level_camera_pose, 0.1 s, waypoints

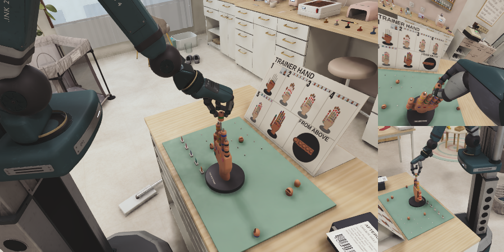R 43 411 618, 5 96 27, 98 0 -18, 4, tips 15 35 124, 15 62 125, 7 45 63. Base. Camera 685, -7 58 81, 99 12 0
R511603405505596527598500482004t500500500i500500500m500500500 B500500500

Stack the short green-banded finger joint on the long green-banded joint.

R510604405505596528598500482000t501510497i501491497 B501500500
